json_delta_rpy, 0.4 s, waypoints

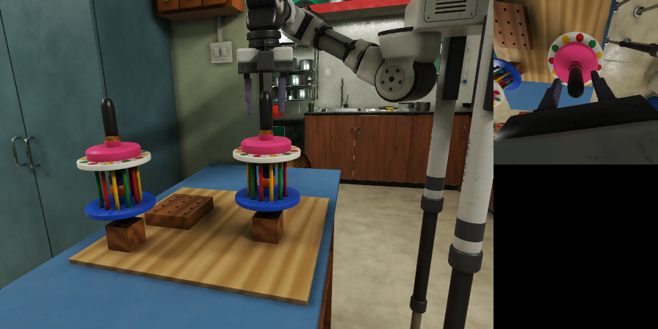R 532 194 1117, 0 -1 -100, -95 -32 0, 56. Base. Camera 351 862 1172, 31 -92 -25, -95 -31 -4

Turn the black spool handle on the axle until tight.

{"arm": {"position": {"x": 0.6, "y": -4.0, "z": 50.8}}}
